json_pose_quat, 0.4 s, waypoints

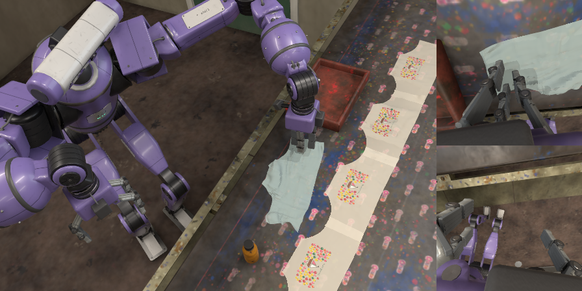R 481 -154 221, 0 0 -100, 0 -100 0, 128. L 536 435 29, 2 -5 -100, 49 -87 5, 14. Camera 1105 -122 1086, -56 27 -78, 61 78 -17
{"right": {"position": [0.481, -0.154, 0.221], "rotation": [0.000, 1.000, 0.000, 0.000], "gripper": 0.128}, "left": {"position": [0.536, 0.435, 0.029], "rotation": [0.025, 0.967, 0.255, 0.005], "gripper": 0.014}}

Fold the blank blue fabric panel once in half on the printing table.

{"left": {"position": [0.568, 0.385, 0.074], "gripper": 0.037}}
